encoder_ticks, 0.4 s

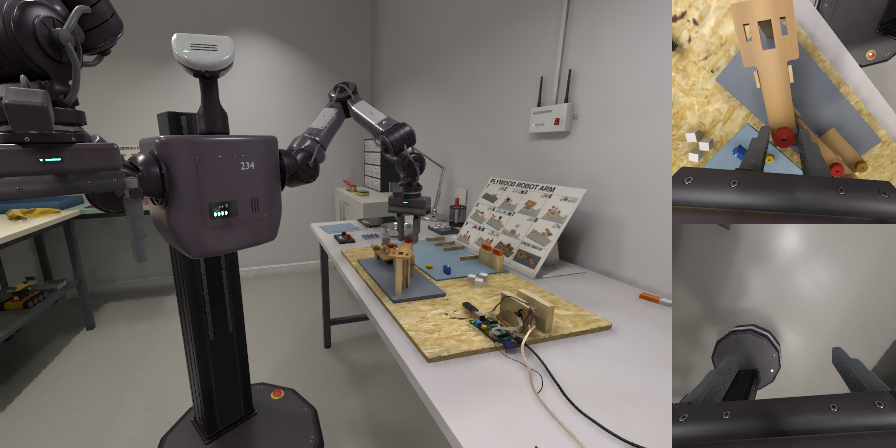R joints -12 139 27 106 -80 48 128, 425 -323 298, 0 0 -100, 0 -100 0, 110. L joints 13 134 -24 129 -56 28 -136, 314 428 146, 0 0 -100, -98 -19 0, 33. Torso joints 590. Base. Camera 847 -339 410, -72 66 -23, 68 73 -3
1910,3633,2351,3255,1133,2591,3502,110,2193,3573,1771,3512,1411,2369,496,33,590,0,0,2048

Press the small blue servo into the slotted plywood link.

1909,3633,2352,3254,1133,2590,3502,110,2235,3546,1808,3477,1313,2405,626,24,590,0,0,2048
